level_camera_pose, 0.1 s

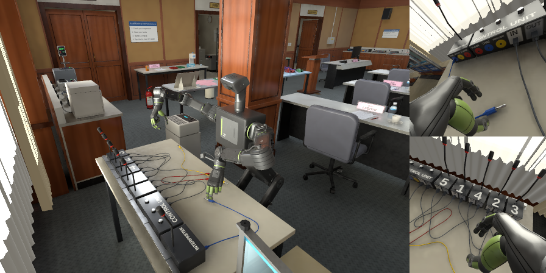R -280 564 1465, 49 87 -10, -77 37 -52, 44, tips 15 17 124, 24 76 125, 7 77 125, -10 41 66, -21 39 60. L 36 785 1025, -3 100 0, 34 1 94, 45, tips 15 -17 124, 24 -77 126, 6 -77 125, -10 -40 66, -21 -39 60. Base. Camera 1642, 0 40 91, 100 0 0
R430641616549587490423537448044t500500500i500500500m500500500r500500500l500500500 L509696506497600500534501594045t500500500i500500500m500500500r500500500l500500500 B500500500

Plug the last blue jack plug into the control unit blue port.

R430641616549587490423537448045t500499500m500501500 L509698508497600501534500594045l501500500
